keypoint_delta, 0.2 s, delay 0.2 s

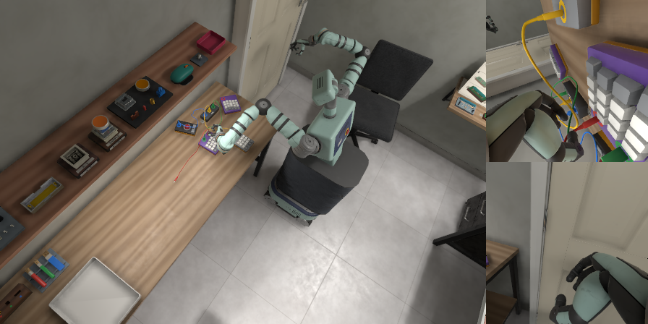R 469 1291 1452, -38 85 -37, -69 0 72, 14, tips 14 21 91, 14 58 92, 5 36 63. L -24 1463 958, -77 51 37, -43 2 -90, 11, tips 14 -23 91, 15 -56 91, 5 -37 62. Base. Camera 1533, 10 88 46, 99 -12 0

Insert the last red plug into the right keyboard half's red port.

R500500500503500497497500503t500500500i500500500m500500500 L506494497502500503499500495t500501499i500499500m500500500
